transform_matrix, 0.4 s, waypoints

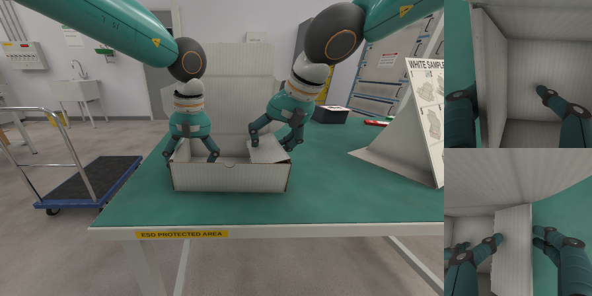R 568 -118 73, 43 15 -89, 3 -99 -15, 48, tips 0 -33 146, 12 31 147, -12 32 147. L 548 74 21, 10 5 -99, -4 -100 -5, 60, tips 0 39 145, 12 -38 146, -12 -38 147. Base. Head 0 26. Camera 197 0 240, 90 0 -43, 0 -100 0
right matrix: 0.901 0.034 0.432 0.568 -0.037 -0.988 0.153 -0.118 0.432 -0.153 -0.889 0.073; gripper: 0.048; thumb: 0.000 -0.033 0.146; index: 0.012 0.031 0.147; middle: -0.012 0.032 0.147
left matrix: 0.995 -0.038 0.095 0.548 -0.043 -0.998 0.047 0.074 0.093 -0.051 -0.994 0.021; gripper: 0.060; thumb: 0.000 0.039 0.145; index: 0.012 -0.038 0.146; middle: -0.012 -0.038 0.147
base: 0.000 0.000 0.000
head: -0.001 0.450

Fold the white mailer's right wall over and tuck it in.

right matrix: 0.877 -0.005 0.481 0.573 -0.038 -0.998 0.058 -0.117 0.479 -0.069 -0.875 0.062; gripper: 0.042; thumb: 0.000 -0.030 0.145; index: 0.012 0.026 0.147; middle: -0.012 0.028 0.147
left matrix: 0.995 -0.036 0.089 0.546 -0.045 -0.994 0.095 0.079 0.085 -0.099 -0.991 0.004; gripper: 0.059; thumb: 0.000 0.039 0.147; index: 0.012 -0.037 0.146; middle: -0.012 -0.038 0.146
